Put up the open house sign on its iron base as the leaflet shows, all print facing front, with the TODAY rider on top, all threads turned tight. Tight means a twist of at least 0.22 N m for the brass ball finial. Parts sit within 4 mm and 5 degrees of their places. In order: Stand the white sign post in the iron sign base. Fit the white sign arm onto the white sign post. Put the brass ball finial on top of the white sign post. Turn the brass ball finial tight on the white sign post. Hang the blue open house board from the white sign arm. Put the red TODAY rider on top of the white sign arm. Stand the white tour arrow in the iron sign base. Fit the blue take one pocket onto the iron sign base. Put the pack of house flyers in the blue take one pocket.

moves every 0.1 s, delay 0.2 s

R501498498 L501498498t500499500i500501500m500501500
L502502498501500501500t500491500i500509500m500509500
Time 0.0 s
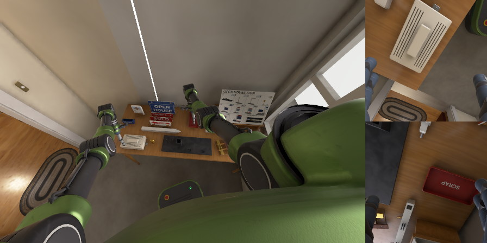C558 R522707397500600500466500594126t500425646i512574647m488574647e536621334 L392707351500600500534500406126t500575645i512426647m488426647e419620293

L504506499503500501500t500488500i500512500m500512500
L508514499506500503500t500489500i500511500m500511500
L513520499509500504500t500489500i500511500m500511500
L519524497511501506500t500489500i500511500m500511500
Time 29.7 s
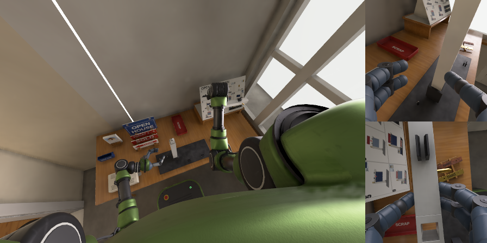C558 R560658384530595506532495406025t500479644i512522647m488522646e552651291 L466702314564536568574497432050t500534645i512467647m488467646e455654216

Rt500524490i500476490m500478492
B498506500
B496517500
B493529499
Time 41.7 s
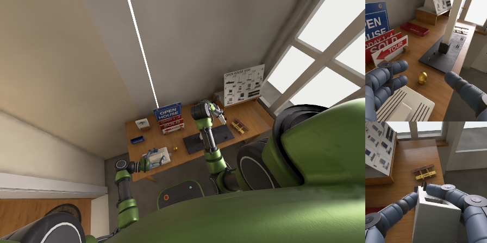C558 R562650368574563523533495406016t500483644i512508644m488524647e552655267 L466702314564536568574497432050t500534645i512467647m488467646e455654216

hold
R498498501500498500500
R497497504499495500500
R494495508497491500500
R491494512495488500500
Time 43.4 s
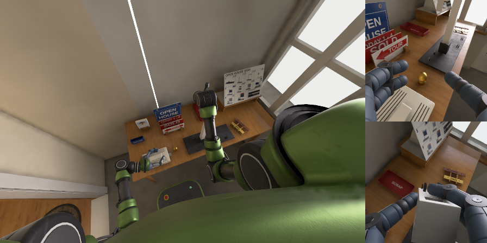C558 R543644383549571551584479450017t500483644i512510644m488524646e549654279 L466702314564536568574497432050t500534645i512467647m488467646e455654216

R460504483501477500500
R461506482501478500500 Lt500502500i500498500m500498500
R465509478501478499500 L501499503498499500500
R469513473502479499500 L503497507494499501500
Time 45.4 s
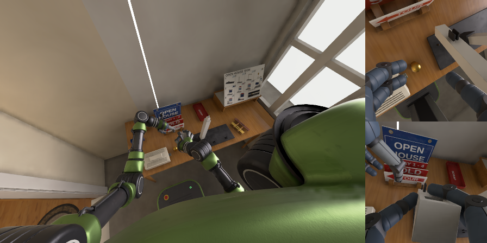C558 R505672336491557582587465534017t500483644i512511645m488523646e582644231 L483690355532595503594468490053t500536645i512466646m488466646e450644271

L540485506469490510500
L537487500473492509500
L529490497480494507500
L521492495486496505500
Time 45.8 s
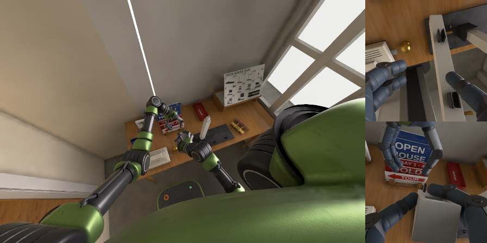C558 R505672336491557582587465534017t500483644i512511645m488523646e582644231 L496686359523592469597480512053t500536645i512466646m488466646e457631289

L512495496
Ri500500501m500467483
hold
L499499499500499500500
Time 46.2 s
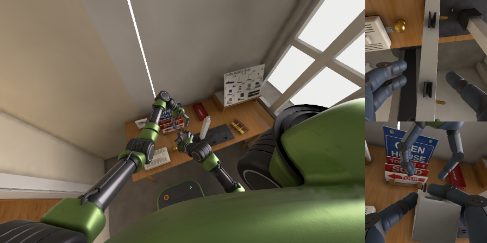C558 R505672336491557582587465534017t500483644i512511645m488523646e582644231 L503683358519588456597489519053t500536645i512466646m488466646e460626294

Rt500520492i500498499m500467484
hold
hold
hold
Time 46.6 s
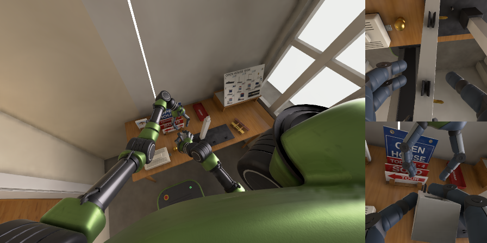C558 R505672336491557582587465534018t500482644i512511645m488523646e582644231 L503683358519588456597489520053t500536645i512466646m488466646e460626294

hold
R499499498 L499499498
R498499498
Rt500521491i500501500
L499499499
hold
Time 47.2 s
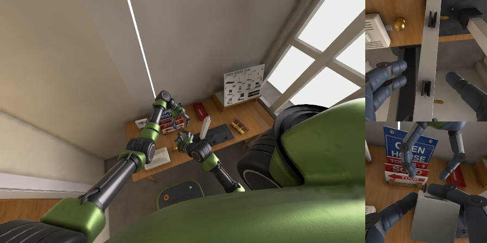C558 R505672336491557582587465534017t500482644i512511645m488523646e582644231 L503683358519588456597489520053t500536645i512466646m488466646e460626294

Ri500498500
hold
L499500498
L500502497
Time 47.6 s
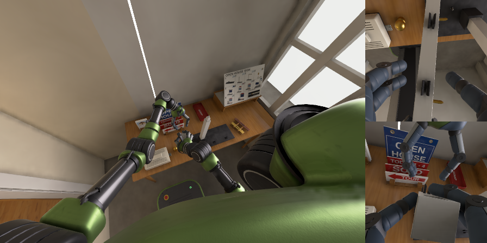C558 R505672336491557582587465534018t500482644i512512645m488523646e582644231 L503683358519588456597489520053t500536645i512466646m488466646e460626294

L501505495499501499500
L503509493498501499500
L504512492497501499500
L505514490497501499500
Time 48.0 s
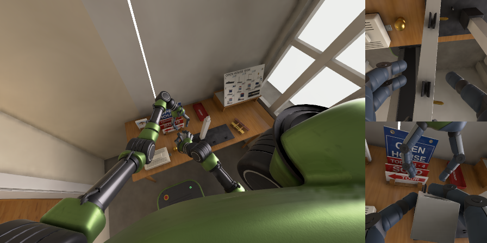C558 R505672336491557582587465534018t500482644i512511646m488523646e582644231 L503684357520587455597488520053t500536645i512466646m488466646e460626294

L505515490
L504515489499500499500
L503514490
L503513491500500499500
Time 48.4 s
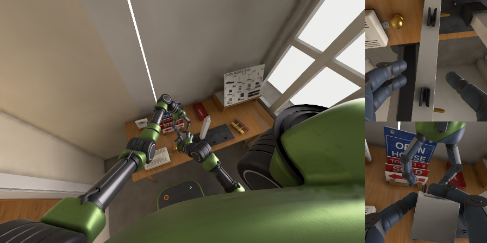C558 R505672336491557582587465534018t500482644i512511646m488523646e582644231 L505689354520585452597488519053t500536645i512466646m488466646e461626294

L503512491
L502511491
L502509493
L501506495
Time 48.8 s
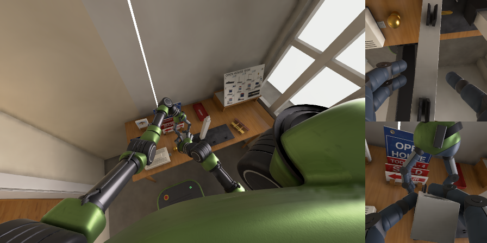C558 R505672336491557582587465534018t500482644i512511646m488523646e582644231 L506694352521585452597487519053t500536645i512466646m488466646e461627293

L500504497
hold
hold
hold
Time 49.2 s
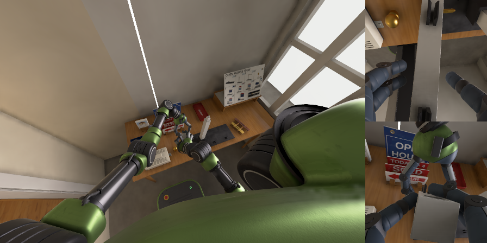C558 R505672336491557582587465534018t500482644i512511646m488523646e582644231 L507697350521585452597487519053t500536645i512466646m488466646e462628292

Lt500495500i500505500m500505500
hold
Li500505500m500505500
L500499498t500496500i500505500m500505500
Lt500496500i500505500m500505500
